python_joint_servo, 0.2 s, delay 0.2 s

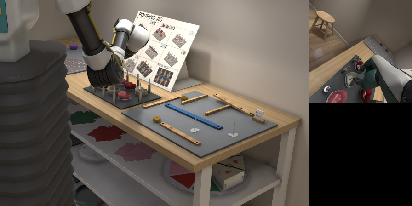R joints 15 15 94 50 -84 -55, 480 -209 879, 6 7 -100, 50 86 9, 4, tips 15 33 125, 15 61 126, 6 44 74, -10 40 66, -21 40 59. Torso joints 438. Base. Camera -1126 -577 1447, 92 11 -38, 13 -99 1
arm.servo_j([0.256, 0.257, 1.646, 0.867, -1.468, -0.965])
arm.gripper.move(0.004)
arm.move_thumb(0.015, 0.033, 0.125)
arm.move_index(0.015, 0.061, 0.126)
arm.move_middle(0.006, 0.044, 0.074)
arm.move_ring(-0.010, 0.040, 0.066)
arm.move_little(-0.021, 0.040, 0.059)
torso.move(0.438)
base.move(0.000, 0.000, 0.000)

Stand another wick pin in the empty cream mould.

arm.servo_j([0.496, 0.181, 1.384, 0.743, -1.504, -0.975])
arm.move_little(-0.021, 0.039, 0.060)
